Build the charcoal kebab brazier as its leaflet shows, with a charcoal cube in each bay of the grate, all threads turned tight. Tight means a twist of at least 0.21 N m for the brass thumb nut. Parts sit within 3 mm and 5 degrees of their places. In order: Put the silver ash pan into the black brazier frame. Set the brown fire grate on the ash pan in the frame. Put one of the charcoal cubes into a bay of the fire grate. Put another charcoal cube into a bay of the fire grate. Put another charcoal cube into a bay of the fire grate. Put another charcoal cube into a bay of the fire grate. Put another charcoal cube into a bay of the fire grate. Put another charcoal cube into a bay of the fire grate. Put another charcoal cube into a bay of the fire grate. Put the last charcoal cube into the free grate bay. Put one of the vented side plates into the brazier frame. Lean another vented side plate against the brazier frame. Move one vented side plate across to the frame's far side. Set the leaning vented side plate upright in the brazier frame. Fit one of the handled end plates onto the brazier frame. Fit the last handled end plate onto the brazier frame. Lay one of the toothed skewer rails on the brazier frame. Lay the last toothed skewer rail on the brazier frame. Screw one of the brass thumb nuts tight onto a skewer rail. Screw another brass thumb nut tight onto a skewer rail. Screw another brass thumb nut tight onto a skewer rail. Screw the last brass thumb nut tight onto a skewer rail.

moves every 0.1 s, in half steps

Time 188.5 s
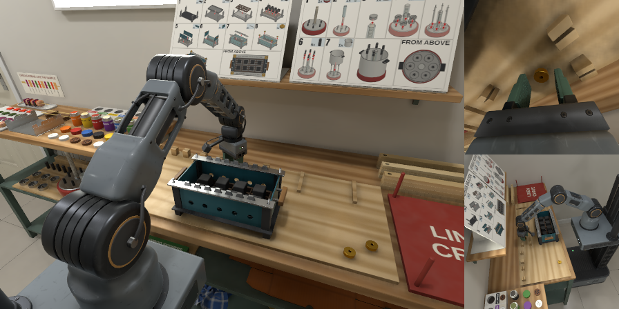C531 R496629450500600501436499577044e471531384

R500524500
R500512500
hold
hold
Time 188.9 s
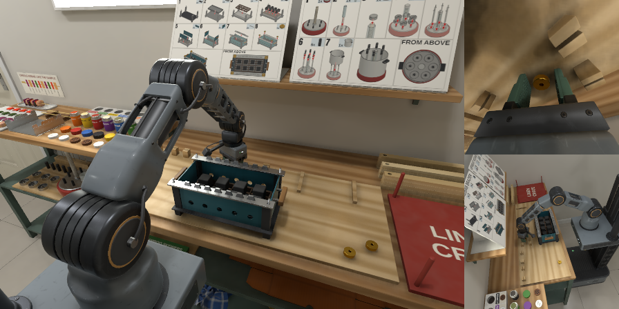C531 R496632450500600501436499577044e471533385

hold
R500500500500500500472
hold
hold
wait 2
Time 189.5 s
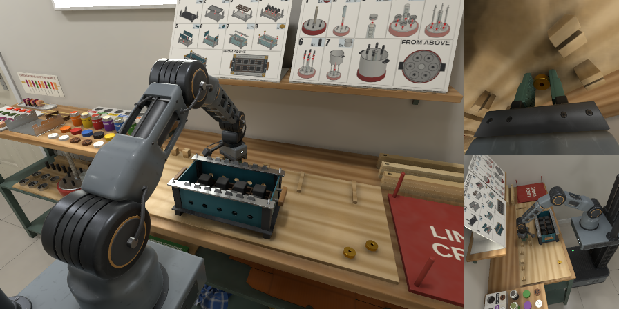C531 R496632450500600501436499577027e471533385

hold
R500490498
R500476498
R498456498500498500500
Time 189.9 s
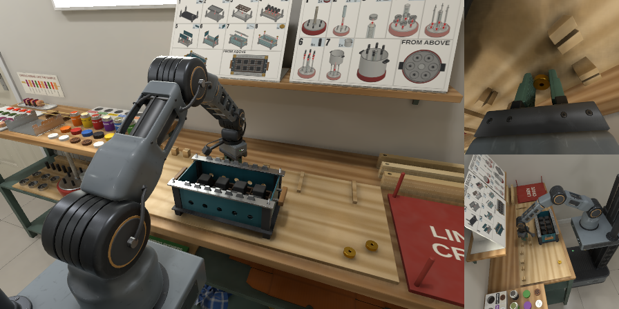C531 R496630449500600501436499577027e471532384

R492436495500494500500
R483418487500490500500
R474412480498488500500
R464414471498486500500
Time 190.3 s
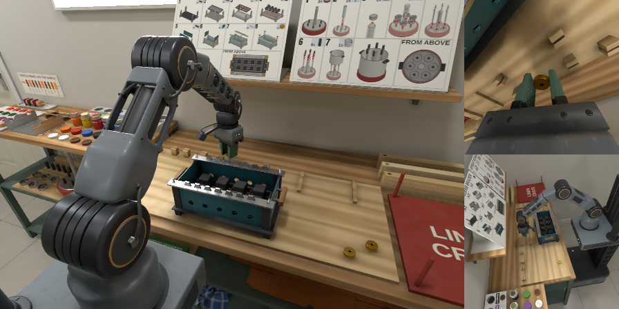C531 R492614447500600501431499572027e467521378

R451424464500484500500
R440432455500484502500
R432442449500484502500
R432454447498484500500
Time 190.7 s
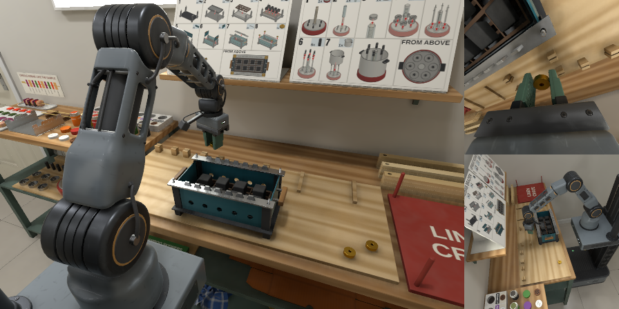C531 R479598436500600502422499563027e460509366

R429466445498486500500
R438482453498490500500
R457498467500494500500
R479506484
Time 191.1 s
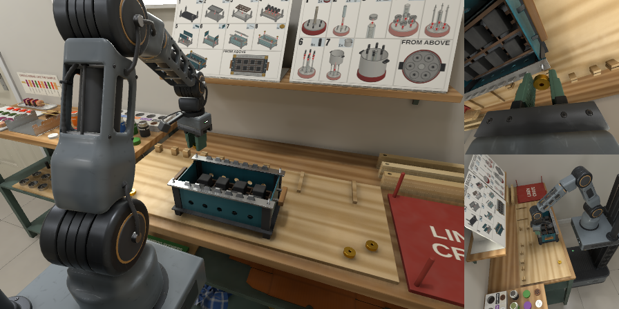C531 R467595428500600501418500557027e454502356

R492506495
hold
R500500500
hold
R500502500
R500506498
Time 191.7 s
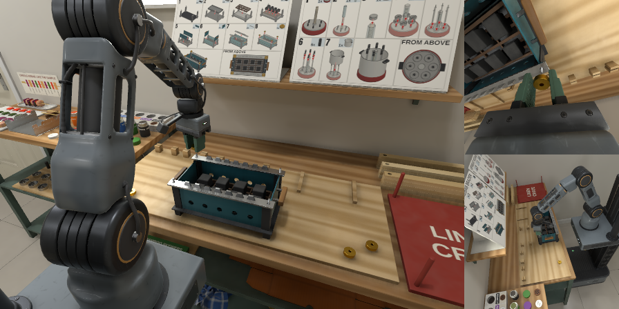C531 R467596427500600501418499557027e453502356

R500510498
R500510498
R500510498
R500510500
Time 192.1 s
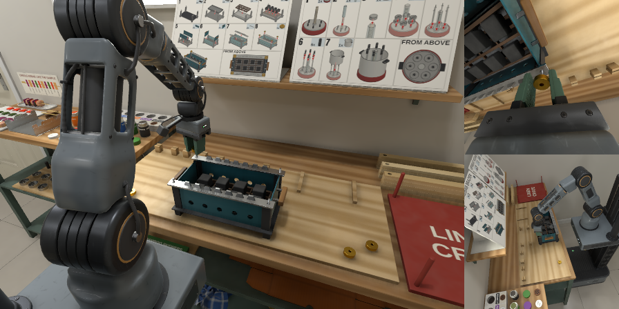C531 R467598427500600501418499557027e453502356

R500512500
R500512500
R500510500
R500510500
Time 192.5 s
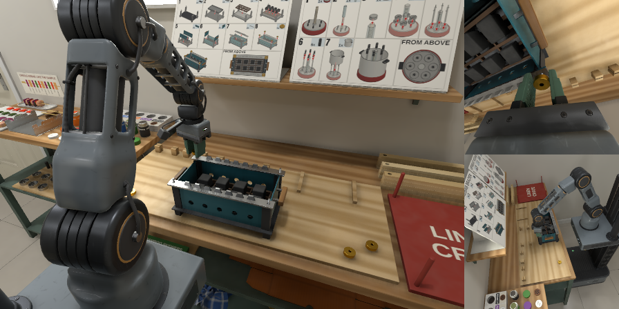C531 R467600427500600501418499557027e454503358

R500512498
R500508498
R500504498
hold
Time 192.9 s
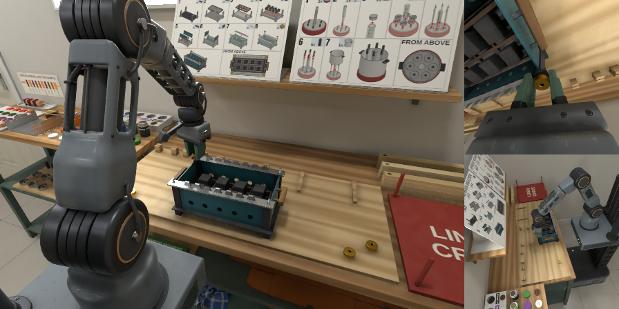C531 R467602427500600501418499557027e454503358

hold
R500502500500544500500
R498504500500590502500
R498504500500610502500
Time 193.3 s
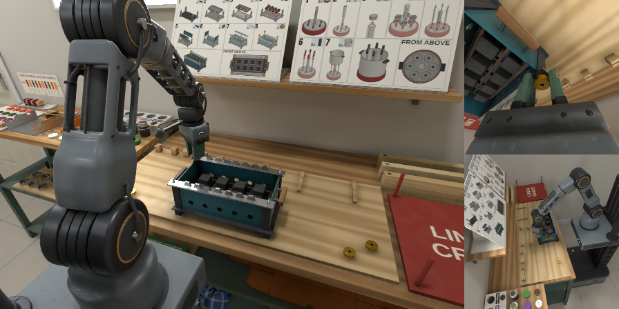C531 R467602427500600502448499585027e454503358

R498502500500610502500
R498502500500610500500
R500502500500612500500
R500502502500612502500
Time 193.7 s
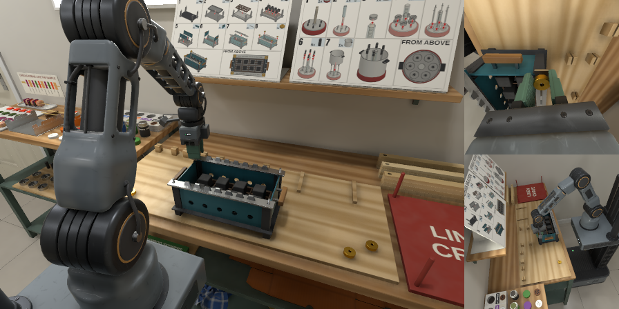C531 R467602427500600501525499597027e454503358

R500502502500612502500
R500502502500610500500
R500502502500610500500
R500502502500612502500
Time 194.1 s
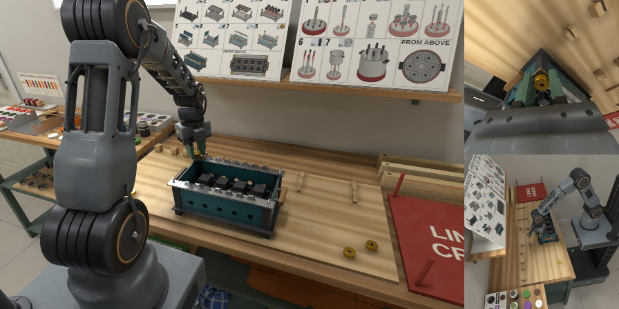C531 R467602427500600501587499549027e454503359

R502502502500612502500
R502502500500610500500
R502502500500610500500
R502502500500612500500
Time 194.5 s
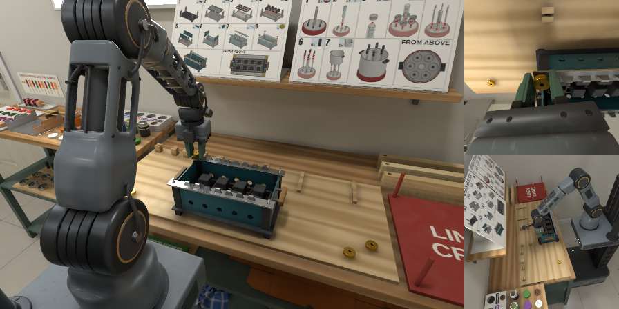C531 R467602427500600501595500470027e454503359

R502502500500612500500
R502502500502610500500
R502502500502610500500
R502502500500610502500
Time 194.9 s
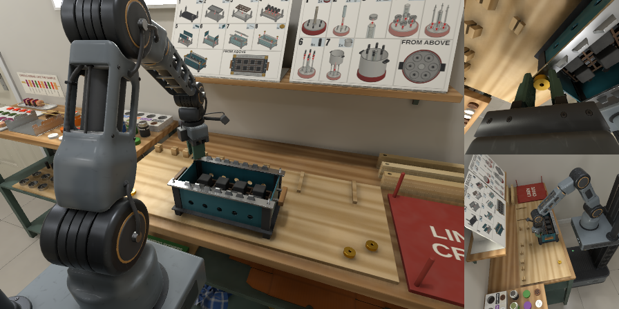C531 R467602427500600501544501410027e454503359

R502502498500610502500
R502502498500610500500
R502502498500608500500
R500502498500610500500
